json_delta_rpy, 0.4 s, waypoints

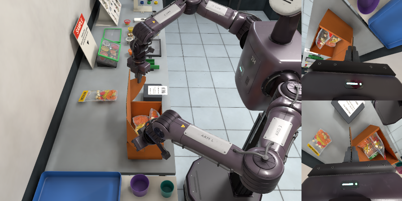R 584 -177 254, 3 0 -100, -79 61 -3, 2. L 566 196 234, 31 -37 -87, 79 61 3, 2. Base. Camera 540 783 1078, -2 -70 -71, -100 1 2

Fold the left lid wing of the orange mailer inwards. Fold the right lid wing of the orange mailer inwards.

{"right": {"position": {"x": -14.9, "y": 15.1, "z": 0.0}, "rotation": {"roll": 0.9, "pitch": -0.2, "yaw": -18.9}, "grip": 0.00}, "left": {"position": {"x": -25.2, "y": -24.8, "z": 0.0}, "rotation": {"roll": -1.3, "pitch": -0.6, "yaw": 19.0}, "grip": 0.00}, "base": {"forward": 0.1, "left": -0.3, "turn_left": 0.0}}
